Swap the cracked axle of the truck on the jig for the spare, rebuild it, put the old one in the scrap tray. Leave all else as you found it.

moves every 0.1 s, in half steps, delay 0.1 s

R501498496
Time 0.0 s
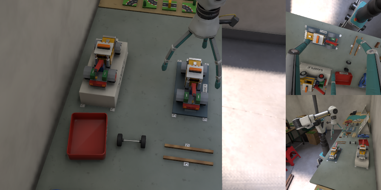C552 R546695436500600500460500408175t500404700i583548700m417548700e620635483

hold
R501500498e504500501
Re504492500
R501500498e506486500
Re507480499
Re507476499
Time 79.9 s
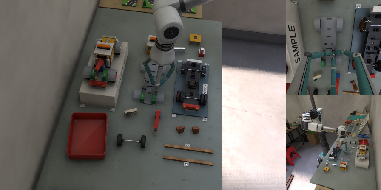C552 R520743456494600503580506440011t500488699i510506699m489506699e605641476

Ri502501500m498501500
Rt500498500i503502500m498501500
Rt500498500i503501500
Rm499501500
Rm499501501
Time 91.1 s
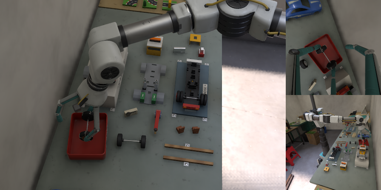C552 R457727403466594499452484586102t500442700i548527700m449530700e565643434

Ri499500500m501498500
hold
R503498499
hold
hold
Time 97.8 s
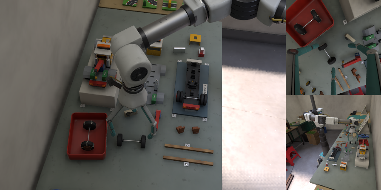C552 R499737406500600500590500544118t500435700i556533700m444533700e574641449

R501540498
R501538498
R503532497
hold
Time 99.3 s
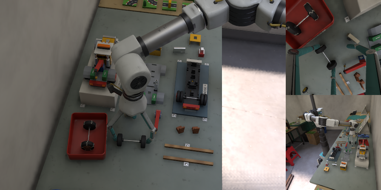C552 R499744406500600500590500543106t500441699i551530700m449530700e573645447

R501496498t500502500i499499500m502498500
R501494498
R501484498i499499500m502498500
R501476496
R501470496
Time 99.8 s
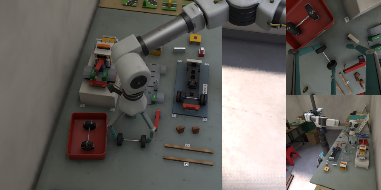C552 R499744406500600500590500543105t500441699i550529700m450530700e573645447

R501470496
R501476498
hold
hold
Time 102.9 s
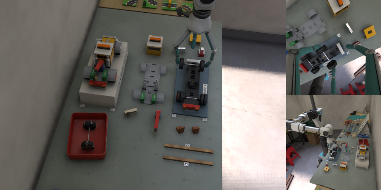C552 R554730479501600500593499538102t500442699i550528700m451529700e640636487

R511544511
R504526501
hold
hold
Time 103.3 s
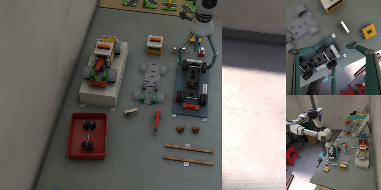C552 R557738483501600500593499537102t500442699i550528700m451529700e641639488

hold
hold
R497500497500502494500
R494500498499502487500
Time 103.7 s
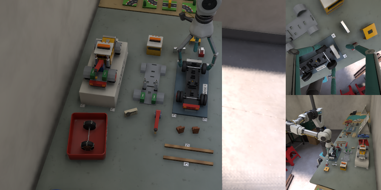C552 R557739483501600500593499537102t500442699i550528700m451529700e641639488

R493502497497502481500
R491502496496500479500
R494504498
R497504497499500491500
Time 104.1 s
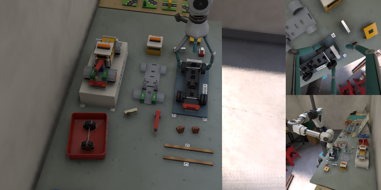C552 R556740483510600498593492537102t500442699i550528700m451529700e635639487

R503502497
R508500497
R510502497502500505500
R510504497502500512500m501499500
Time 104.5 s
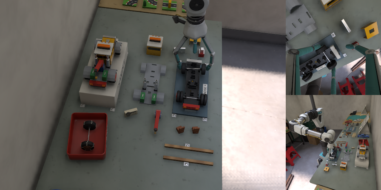C552 R556740483512599498592489537102t500442699i550528700m451529700e632640486

R510508497503500519500
R508508497502500522500i500501500
R506506496
hold
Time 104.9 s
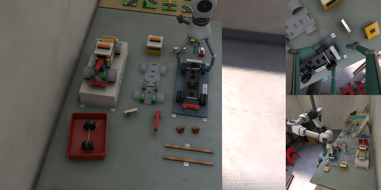C552 R557742483503600500593497536102t500441699i549528700m451529700e638640487

R501500496500500504500
hold
hold
hold
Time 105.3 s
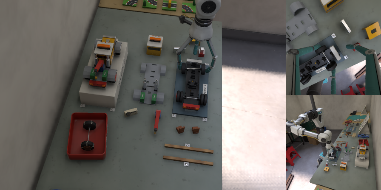C552 R557742483500600500593500536102t500441699i549529700m451529700e641640487

R501490496e500492500
R501482496
R501476498
R501476498
R501482498
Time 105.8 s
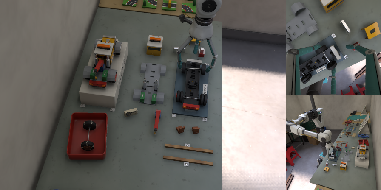C552 R557741483500600500593500536102t500442699i549529700m451529700e641639488

hold
Rt500502500i499499500m501499500
hold
hold
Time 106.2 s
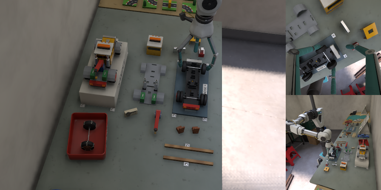C552 R557739483500600500593500536102t500442699i549529700m451529700e641638488

hold
R497498497500500494500
R494500498499500487500
R492502499497500480500
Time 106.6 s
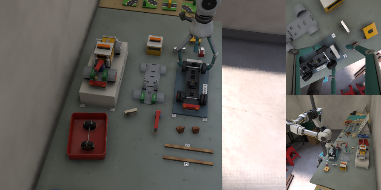C552 R557739483501600500593499536101t500443699i549528700m451529700e641638488

R490502498497500480500
R493502497498500484500
R499504497
R506502496
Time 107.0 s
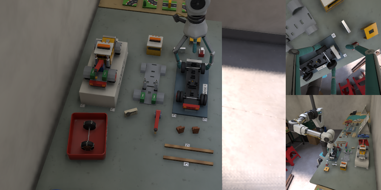C552 R556740483511599498593490536101t500443699i549528700m451529700e633639486

R510502496
R510502496502500505500
R508504497502500512500
R508508497503500519500
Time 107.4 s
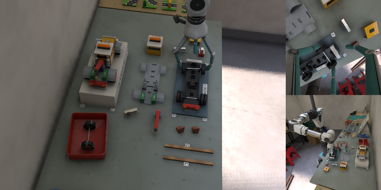C552 R556741483511599498593490536101t500442699i549528700m452528700e632639486

R508510497503500520500
R506508496502500516500
hold
hold
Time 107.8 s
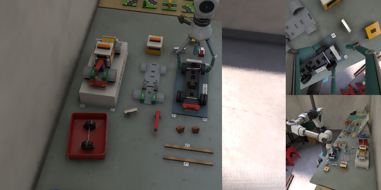C552 R557742483502600500593499536101t500442699i549528700m452528700e639639487

hold
hold
R501490498
R501482498
R501476498
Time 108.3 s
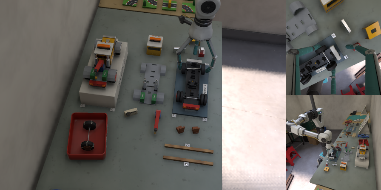C552 R557742483501600500593499536101t500442699i549528700m452528700e640640487

R501476496
R501482496
hold
hold
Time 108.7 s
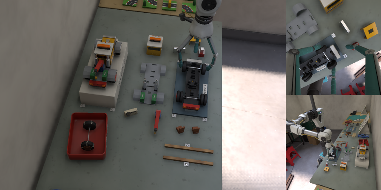C552 R557739483501600500593499536100t500443699i549528700m452529700e641639487

hold
hold
hold
R499496497
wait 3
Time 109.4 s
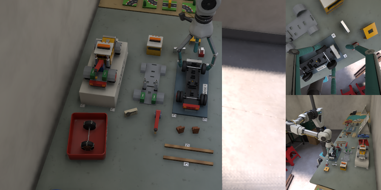C552 R556739483501600500593499536101t500443699i549528700m451529700e641639487

hold
R497498497500500494500
R494500498499498487500
R490502498497498480500
R490504498496498477500
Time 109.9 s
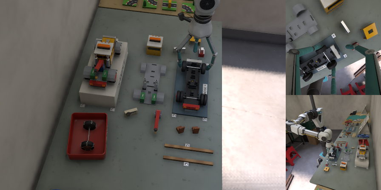C552 R556739483503600500593497536101t500443699i549528700m451529700e639639487

R493504497
R497504497
R505504498
R510502496t500501500
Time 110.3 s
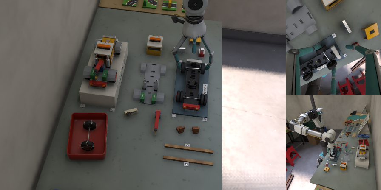C552 R555740483513599498592489537101t500443699i549528700m451529700e631639486

Rt500501500m500499500
Rt500499500i501500500m499500500
Rt500499500i501501500m498501500
Rt500498500i502501500m498502500
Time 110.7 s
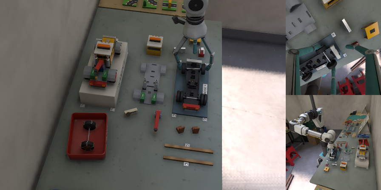C552 R556741482513599498592489537101t500442699i549528700m451529700e631640486

hold
R503498497501500503500t500499500i502501500m499501500
R503500497501500507500
R505502498502500512500
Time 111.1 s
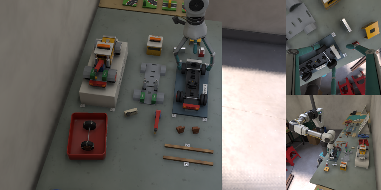C552 R556741482513599498592489537106t500440699i551529700m449530700e632640486

R505506498504500517500
R505506498503500519500
R503504497502500516500
hold
